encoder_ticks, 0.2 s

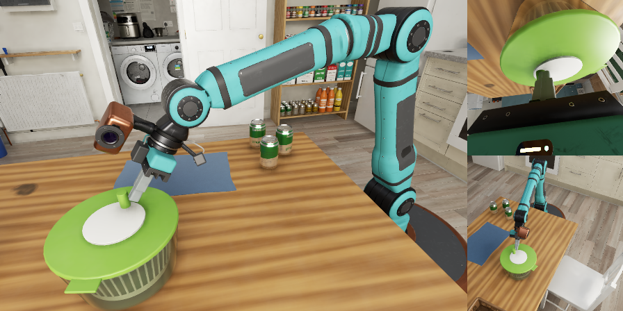R joints -12 13 91 3 39 -4, 897 188 177, 57 15 -80, -25 97 0, 0. Camera 760 659 518, -14 -86 -50, -98 18 -3
1908,2197,3082,2078,2497,2004,0

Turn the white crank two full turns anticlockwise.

1928,2238,3024,2090,2516,1979,0
